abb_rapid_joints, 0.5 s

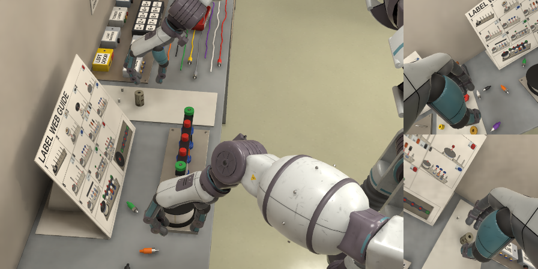R joints 106 52 -115 111 47 -55 78, 697 -209 995, -1 1 -100, 100 0 -1, 43, tips 21 26 154, 34 89 155, 9 89 154. L joints 85 88 -83 129 55 -57 52, 535 404 1073, 0 -1 -100, -100 -1 0, 44, tips 21 -26 153, 30 -90 155, 6 -90 154. Torso joints 551. Base. Camera 438 1240 2088, 5 -74 -67, -100 -8 2
T_ROB_R: MoveAbsJ [106.1,51.6,-115.0,110.6,47.1,-55.0,78.0], vmax, fine, tool0;
T_ROB_R: g_MoveTo 42.6;
T_ROB_R: Set_thumb [20.7,26.2,153.5];
T_ROB_R: Set_index [33.8,89.2,154.5];
T_ROB_R: Set_middle [8.9,89.1,154.2];
T_ROB_L: MoveAbsJ [84.8,88.5,-83.5,129.5,55.1,-56.6,52.1], vmax, fine, tool0;
T_ROB_L: g_MoveTo 43.9;
T_ROB_L: Set_thumb [21.5,-25.9,153.1];
T_ROB_L: Set_index [30.0,-90.2,154.5];
T_ROB_L: Set_middle [6.0,-90.2,154.5];
Set_torso [550.7];
Set_base [0.0,0.0,0.0];

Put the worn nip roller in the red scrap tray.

T_ROB_R: MoveAbsJ [102.7,51.3,-115.7,106.7,44.1,-51.3,78.6], vmax, fine, tool0;
T_ROB_R: Set_thumb [20.9,26.3,153.6];
T_ROB_R: Set_index [33.8,88.6,154.5];
T_ROB_R: Set_middle [8.9,89.3,154.4];
T_ROB_L: MoveAbsJ [84.7,88.5,-83.5,129.5,55.1,-56.6,52.2], vmax, fine, tool0;
T_ROB_L: Set_thumb [21.6,-25.1,153.0];
T_ROB_L: Set_index [30.0,-89.7,154.5];
T_ROB_L: Set_middle [6.1,-90.2,154.4];
Set_base [0.1,0.0,0.0];
